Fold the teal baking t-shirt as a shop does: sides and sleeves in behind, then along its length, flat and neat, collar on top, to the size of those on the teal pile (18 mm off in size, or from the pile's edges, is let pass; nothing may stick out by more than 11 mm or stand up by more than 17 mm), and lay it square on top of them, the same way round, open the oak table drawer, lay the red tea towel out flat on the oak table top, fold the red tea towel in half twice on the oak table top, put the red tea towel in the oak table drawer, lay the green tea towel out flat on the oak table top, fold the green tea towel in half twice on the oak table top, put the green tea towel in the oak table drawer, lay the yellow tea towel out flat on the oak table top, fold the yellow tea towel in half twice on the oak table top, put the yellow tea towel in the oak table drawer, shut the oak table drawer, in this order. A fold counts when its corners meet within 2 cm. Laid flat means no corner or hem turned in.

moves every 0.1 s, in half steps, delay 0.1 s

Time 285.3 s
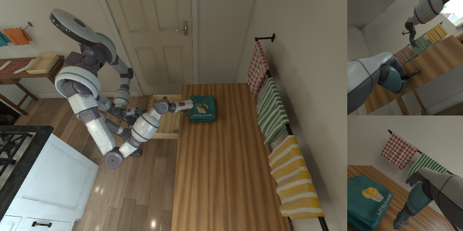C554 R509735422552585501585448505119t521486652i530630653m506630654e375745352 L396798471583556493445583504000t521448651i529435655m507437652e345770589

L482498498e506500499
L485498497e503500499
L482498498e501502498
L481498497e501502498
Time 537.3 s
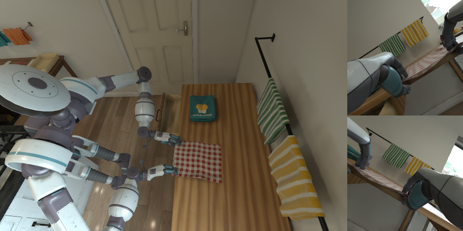C554 R466776334577563502563423500006t522549651i530575653m506576654e385725225 L469778385568572486429569513028t522464653i530417655m506415655e413710502

R498502499t501505499i500494499 L496506500496500488500t499498500i500502499
R498502499501500498500m500496499 L496506500496500488500t499497500e501514491
Rt501509497i499492498m500495499 L493504500499500487500i500501499
R498504499499500497500t501508498 L494504501499500487500t500497500
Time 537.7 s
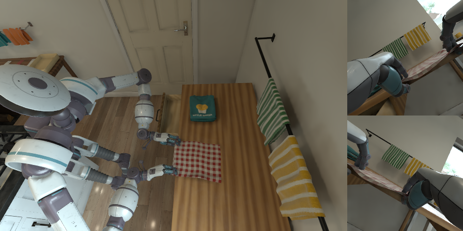C554 R466775334579562502562421500004t522550651i530573654m506575654e384726225 L468779385575564485437577512024t521461653i530418655m506415654e412714500

Rt500505498i500494498 L497502501498500492500t501499500i500502500m500501500
Rt500502499i500496499m500496499 Lt500502500i500500501m500500501
R500504500t501500500i500497499m500497499 Lt500499500i500504500m500503500
Rt500499501i500499500m500498500 Li500506500m500506500
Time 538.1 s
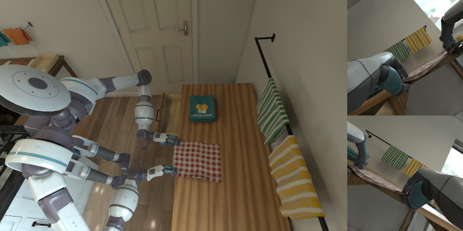C554 R466775334579561502561421501004t522549651i530573654m505575654e384726226 L468779385577561484440579511024t521460653i530418655m506415655e411715500

Rt500498501 Li500507499m500510499
Ri500500501m500499500 L500502500m500505500
Rt500498500 Li500503499m500505500
Ri500499500 Lt500497499i500506498m500502499
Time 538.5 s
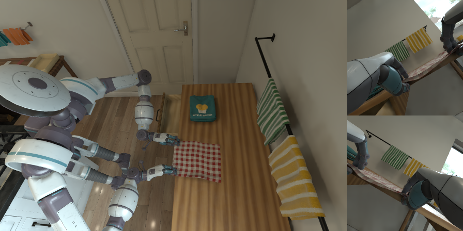C554 R465775334579561502561421501006t522547652i530574655m505574654e384726226 L468778385578561484440579511017t521459653i530422655m506421655e411715500

Lt501490497i500510497m500504498
Rt500499501 Lt500501500i500501499m500501499
Ri500499500 Lt500501500i500503499m500502499
Lt500496499i500507498m501504499
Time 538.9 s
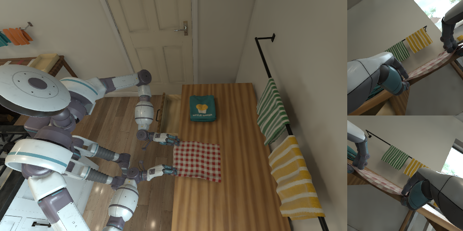C554 R465775334579561502561421501008t521545653i530574655m505574654e384726226 L468778385578561484440579511014t522456652i530422654m505421654e411715500

Lt501487496i499512497m501507498
L498504499500500500500t501486495i499513496
R500504500499500497500t500499500 L497506501501500498500t501491497m500506498
R497502501500500496500i500497500m500497500 L497508501499500497500
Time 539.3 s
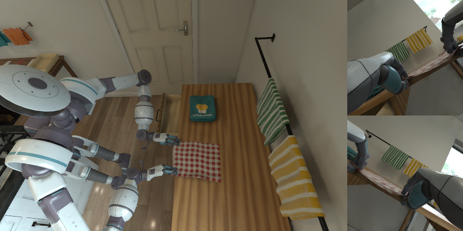C554 R465775334580560502560420501008t521545653i530574655m505574654e384726226 L468778385578560484441580511004t522449650i529425654m506424654e411715500

R497502501500500496500t500503499i500496499m501499500 L496506500498500496500
R497502501500500496500t501510497i500492497m501497498 L494506501499500494500t501492497m500505498
R497502501499500494500t502517495i500489496m501495498e504502505 L494504501500500496500i500511497
R497500501499500494500t502517495i499488496m500494498 L497504501499500497500
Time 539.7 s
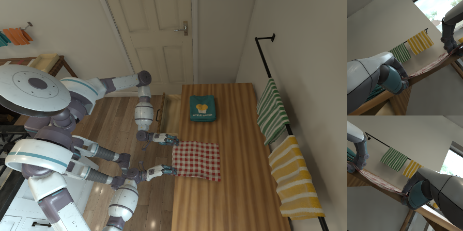C554 R465775334582557502557418500003t522549652i530571654m506573654e383727226 L467778385581557484444582510003t522449650i529426654m506425653e411717499

R497500501t501514495 L497502501m500505499
R496500500t501514495 L496500500t501491497
R496500500i500488496 L496500500
R496500500m500494498 L497500501i500510497m500505499
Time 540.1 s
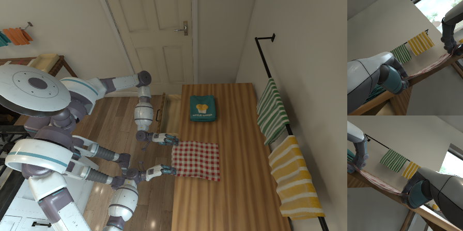C554 R464774334583556502556417501000t522552652i529571654m506572654e384727226 L466777385581556483445583510002t522449651i529428654m506426654e410717499

R497498501t502514495 L497498501t501490497
R499496502 L498496499
R499496502m501496498 L500496500t501489496i500510496m501505498
R500496500i499487495 L500496500i500511496
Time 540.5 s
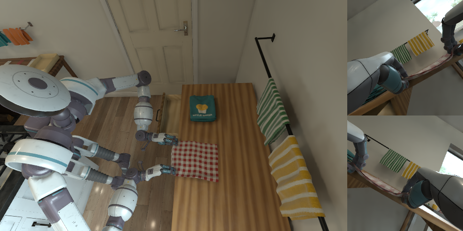C554 R464774334583556502556417501000t522552652i530570655m506570654e383727226 L466776385581556483445583510000t522448651i530428654m505427654e410717500

Lt501489496
Rt502514495 Lm500505498
hold
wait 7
R500494500500502507500 L502496501501500506500e506488502
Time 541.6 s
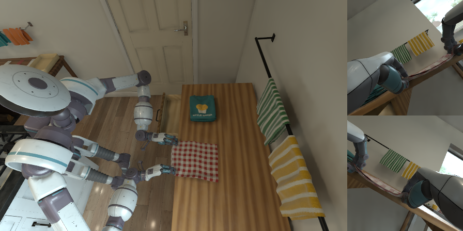C554 R464773334583556502556417501000t522552652i529571655m506569653e383727226 L466776385581556483445583510000t523448651i530429654m506429654e410717500

R501486498500502514500 L503488499503500514500
R506476499500500522500 L506476499505500522500
R506470499500498526500 L506470499504500527500
R508464498500500529500e518458483 L506466499506500528500
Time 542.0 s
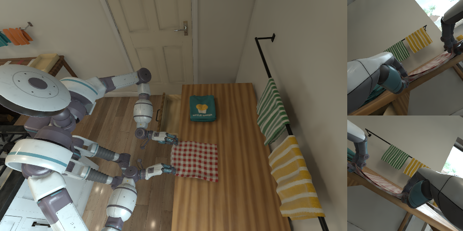C554 R464770333576565501565424500000t522552652i529571655m506569653e384724224 L466773385574566485435576512000t523448651i530429654m506431653e411713502

R508464498499500531500m500497499e523456486 L508464498506500528500
R511462498499500531500e522454488 L511464498507500530500e516448513
R511464498499500531500e521456490 L512462496507500530500e518446509
R514460497498500529500e524454492 L514458497505500529500e519446507
